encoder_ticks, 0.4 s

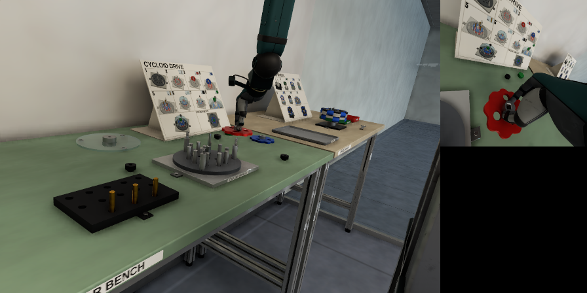R joints 43 78 96 -32 8, 472 -352 100, 9 3 -100, 66 -75 3, 12, tips 15 27 124, 15 64 126, 6 44 65. Torso joints 980. Base. Camera -18 490 297, 53 -81 -27, -81 -57 12
2533,2932,3135,1679,2136,12,15,27,124,15,64,126,6,44,65,980,0,0,2048

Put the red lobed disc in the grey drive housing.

2445,2849,3316,1583,2138,0,16,39,121,17,51,122,7,45,62,980,0,0,2048
